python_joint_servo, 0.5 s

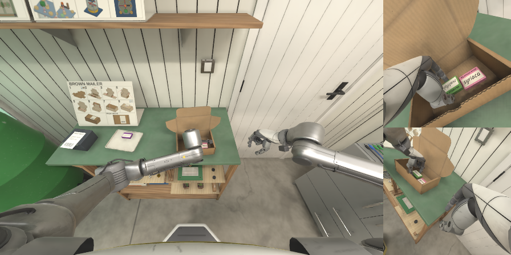R joints 14 79 -39 133 50 -43 40, 488 -306 144, -8 16 -98, 91 42 0, 18, tips 15 27 134, 17 75 135, 7 47 80, -11 44 71. L joints 37 17 -65 98 4 -89 80, 587 -6 36, 0 1 -100, -99 -11 0, 20, tips 15 -26 134, 17 -76 135, 7 -48 68, -11 -46 60. Torso joints 858. Base. Head 0 48. Camera 134 -2 695, 67 0 -74, 0 -100 0
right.servo_j([0.239, 1.379, -0.684, 2.320, 0.869, -0.747, 0.702])
right.gripper.move(0.018)
right.move_thumb(0.015, 0.027, 0.134)
right.move_index(0.017, 0.075, 0.135)
right.move_middle(0.007, 0.047, 0.080)
right.move_ring(-0.011, 0.044, 0.071)
left.servo_j([0.649, 0.300, -1.137, 1.719, 0.067, -1.561, 1.404])
left.gripper.move(0.020)
left.move_thumb(0.015, -0.026, 0.134)
left.move_index(0.017, -0.076, 0.135)
left.move_middle(0.007, -0.048, 0.068)
left.move_ring(-0.011, -0.046, 0.060)
torso.move(0.858)
base.move(0.000, 0.000, 0.000)
head.move(0.000, 0.837)

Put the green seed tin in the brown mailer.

right.servo_j([0.239, 1.379, -0.684, 2.319, 0.870, -0.746, 0.701])
right.gripper.move(0.017)
right.move_index(0.017, 0.074, 0.135)
left.servo_j([0.631, 0.298, -1.148, 1.686, 0.047, -1.519, 1.413])
left.gripper.move(0.005)
left.move_thumb(0.016, -0.047, 0.128)
left.move_index(0.019, -0.056, 0.130)
